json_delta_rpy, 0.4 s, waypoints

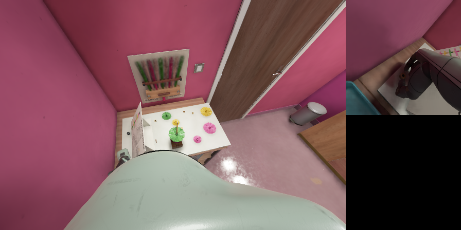R 422 303 28, -3 8 -100, 96 28 0, 18, tips 22 30 129, 23 82 130, 8 52 89, -14 48 79. Base. Head -14 55. Camera 99 -18 998, 56 -14 -82, -24 -97 0

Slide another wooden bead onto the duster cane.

{"arm": {"position": {"x": 6.2, "y": -1.2, "z": -16.6}, "rotation": {"roll": -0.1, "pitch": -0.4, "yaw": 0.0}, "grip": 0.04, "thumb": {"thumb_x": 0.0, "thumb_y": 10.9, "thumb_z": 0.1}, "index": {"index_x": 1.1, "index_y": -7.1, "index_z": 0.0}, "middle": {"middle_x": 0.0, "middle_y": 0.0, "middle_z": 0.1}, "ring": {"ring_x": 0.0, "ring_y": -0.1, "ring_z": 0.0}}, "base": {"forward": -0.2, "left": 0.0, "turn_left": 0.0}, "head": {"pan": -0.1, "tilt": 0.0}}
